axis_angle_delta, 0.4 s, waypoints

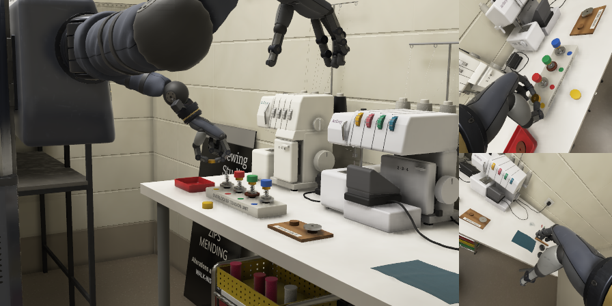R 380 -362 1138, 0 0 -100, 100 0 0, 96, tips 15 -12 123, 21 106 124, 4 106 125, -13 107 122, -28 104 102. L 497 298 849, 0 0 -100, -87 48 0, 8, tips 18 -31 106, 18 -62 108, 7 -45 64, -10 -42 58, -22 -41 52. Base. Camera -169 -1252 1134, 42 90 -15, 91 -42 1

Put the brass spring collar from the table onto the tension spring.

right position: 0.1 0.0 0.0
left position: 5.3 2.2 -0.8; rotation: 0.01 -0.05 1.00 10.1; gripper: 0.0; thumb: 0.0 -0.3 -0.1; index: 0.0 0.5 -0.2; middle: 0.0 0.0 0.0; ring: 0.0 0.0 0.1; little: 0.1 0.1 0.0
base: 0.0 0.0 0.0
